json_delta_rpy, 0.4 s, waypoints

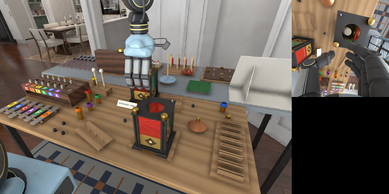R 536 -189 273, -1 0 -100, -100 -1 1, 33, tips 0 -29 176, 30 26 178, 0 27 178, -30 26 178. Base. Camera 11 -362 541, 81 25 -53, 27 -96 -4

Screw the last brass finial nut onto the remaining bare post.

{"arm": {"position": {"x": 36.7, "y": -72.1, "z": 23.9}, "rotation": {"roll": 0.0, "pitch": -0.1, "yaw": 14.7}, "grip": 0.23, "thumb": {"thumb_x": 0.0, "thumb_y": -0.9, "thumb_z": 0.0}, "index": {"index_x": 0.0, "index_y": 1.6, "index_z": 0.0}, "middle": {"middle_x": 0.0, "middle_y": 0.1, "middle_z": 0.0}, "ring": {"ring_x": 0.0, "ring_y": 0.8, "ring_z": 0.0}}, "base": {"forward": -0.2, "left": 0.0, "turn_left": 0.0}}
